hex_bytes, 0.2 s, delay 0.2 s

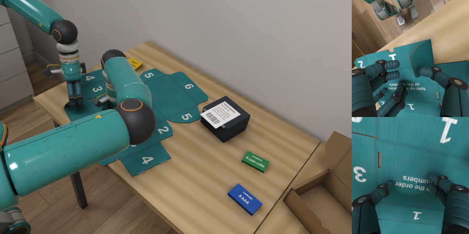R -133 749 712, 0 100 1, -74 -1 68, 72, tips 0 -45 145, 12 44 146, -12 44 147. L -272 715 748, 7 97 -23, -25 24 94, 35, tips 0 24 129, 12 -28 130, -12 -28 130. Base. Camera 768, 6 71 70, 100 -8 0

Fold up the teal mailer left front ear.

8008008008008008006B48008008008008008008008008007E37D88DB79D7EE807AED8008107FD800800800800800800800800800
